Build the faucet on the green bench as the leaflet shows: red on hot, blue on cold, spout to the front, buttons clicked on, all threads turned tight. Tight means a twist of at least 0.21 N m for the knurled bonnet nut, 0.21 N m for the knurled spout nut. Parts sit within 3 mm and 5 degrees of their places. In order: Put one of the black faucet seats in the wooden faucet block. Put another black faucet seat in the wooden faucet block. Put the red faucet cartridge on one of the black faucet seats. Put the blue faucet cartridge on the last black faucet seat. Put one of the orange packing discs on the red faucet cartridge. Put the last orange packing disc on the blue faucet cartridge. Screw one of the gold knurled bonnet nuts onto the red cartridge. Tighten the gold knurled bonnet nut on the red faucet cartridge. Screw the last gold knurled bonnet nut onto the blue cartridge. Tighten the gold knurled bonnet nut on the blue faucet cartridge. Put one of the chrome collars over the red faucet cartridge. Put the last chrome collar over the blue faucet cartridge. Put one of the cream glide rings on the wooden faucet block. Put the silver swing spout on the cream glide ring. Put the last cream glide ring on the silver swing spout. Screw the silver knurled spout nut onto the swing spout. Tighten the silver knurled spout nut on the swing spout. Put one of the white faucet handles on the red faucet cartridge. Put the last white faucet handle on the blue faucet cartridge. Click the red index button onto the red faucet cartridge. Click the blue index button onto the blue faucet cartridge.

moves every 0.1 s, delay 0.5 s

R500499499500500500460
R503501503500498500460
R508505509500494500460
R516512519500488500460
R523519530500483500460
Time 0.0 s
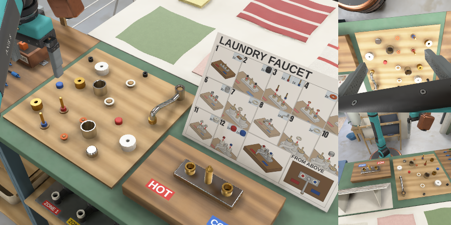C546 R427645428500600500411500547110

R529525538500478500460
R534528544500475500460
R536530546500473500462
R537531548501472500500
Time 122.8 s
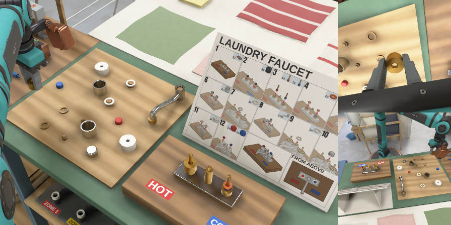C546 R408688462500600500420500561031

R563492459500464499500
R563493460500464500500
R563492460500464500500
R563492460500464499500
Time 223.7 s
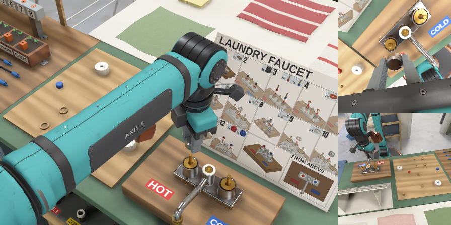C546 R514672395499600500542501409029

hold
hold
R499505499
R499511499
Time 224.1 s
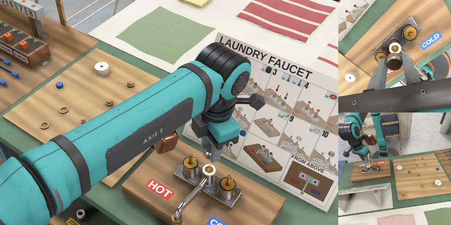C546 R523675391499600500544500410029

R499519499
R499523499
R499522499
R499516499
R499510499
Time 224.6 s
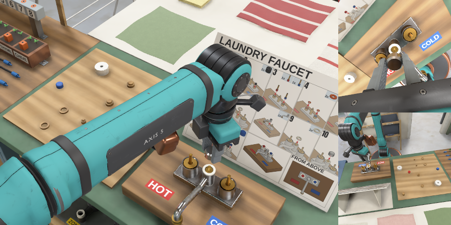C546 R523676391500600500544500410029

R499505499
R499503500
R499502500
hold
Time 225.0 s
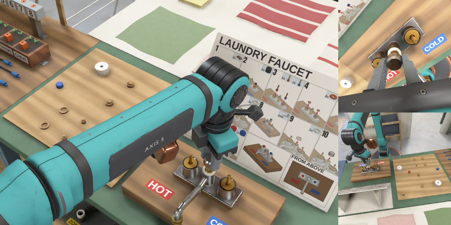C546 R523683391500600500544500410029

R500501499
hold
hold
hold
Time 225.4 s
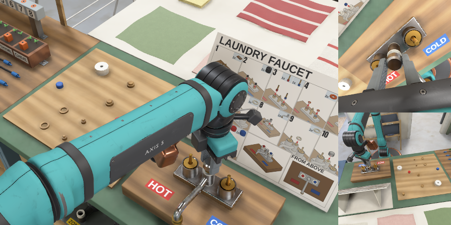C546 R523686391500600500544500410029

R499502500
R499504500
hold
R500502499500504499500
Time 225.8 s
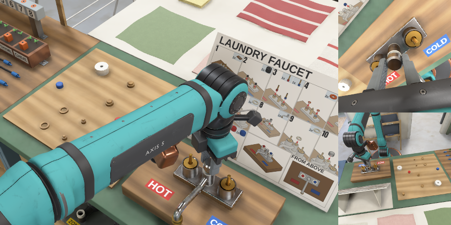C546 R523687391500600500544500410029

R500500499500523499500
R500500499500545500500
R500500499500563500500
R500500499500571500500
R500500499500573500500
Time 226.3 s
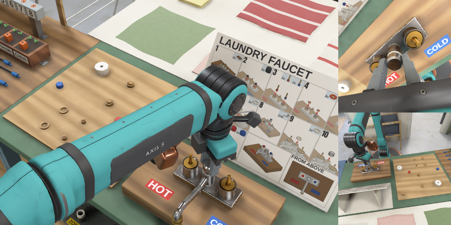C546 R523688391500600500544500410029

R500500499500574500500
R500500499500574499500
R500500499500574499500
R500500499500574500500
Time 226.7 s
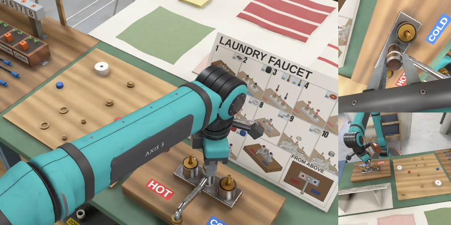C546 R523688391500600500497500400029

R500500499500574500500
R500500499500574500500
R500500499500574500500
R500500499500574500500
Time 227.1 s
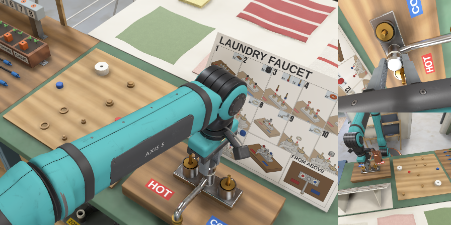C546 R523688392500600500424500435029

R499500499500574500500
R499500499500573500500
R499500499500573500500
R499500499500573500500
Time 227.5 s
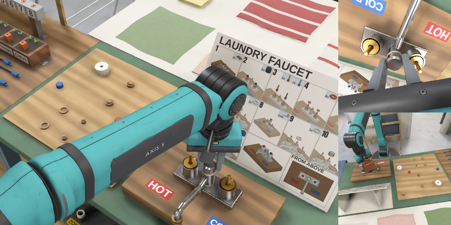C546 R523688392500600500401500512029

R499500499500574500500
R499500499500574500500
R499500499500574500500
R499500499500574500500
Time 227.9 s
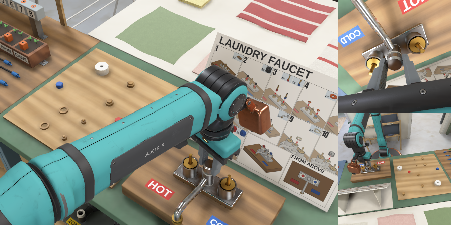C546 R523688391500600500443500582029

R499500499500573500500
R499500499500573500500
R499500499500573500500
R499500500500574500500
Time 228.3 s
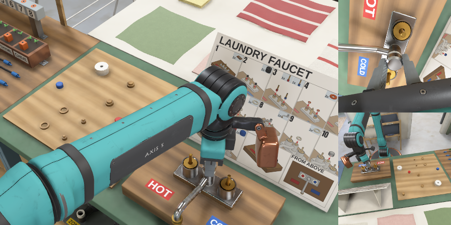C546 R523688391500600500522500598029

R499500500500574500500
R499500500500573500500
R500500500500557500500
R500500500500534500500
